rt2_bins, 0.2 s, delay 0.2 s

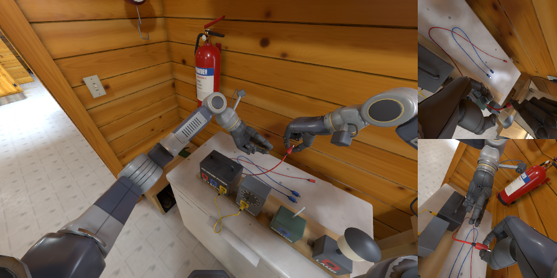R 459 -278 342, 8 -5 -100, 77 64 3, 1, tips 15 35 124, 16 57 126, 7 45 63, -10 43 56, -22 42 51. L 468 -204 329, -61 -77 -16, -43 16 89, 26, tips 15 -27 124, 24 -68 125, 6 -67 125, -10 -40 66, -22 -39 60. Base. Head 0 42. Camera 118 -2 687, 74 0 -67, 0 -100 0

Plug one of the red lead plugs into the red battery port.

0 128 129 130 128 128 130 255 128 128 128 128 128 128 128 128 128 128 128 128 128 128 128 126 120 132 117 140 125 185 128 128 128 128 128 128 128 128 128 128 128 128 128 128 128 128 128 128 128 128
